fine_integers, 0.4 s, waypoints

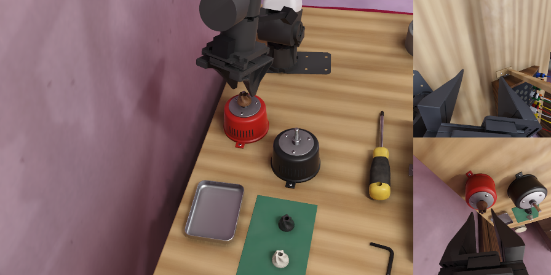R 244 -354 99, 29 -14 -95, 45 89 0, 37. L 235 353 122, 39 10 -91, 82 -49 30, 75. Camera 899 -247 709, -65 -19 -74, -16 98 -11
24378,-35377,9917,6547,27392,-1034,3657,23532,35261,12163,25412,15249,6017,7500

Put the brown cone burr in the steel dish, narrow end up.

24480,-35348,7973,6278,27691,-1112,3657,23533,35260,12164,25412,15248,6017,7500
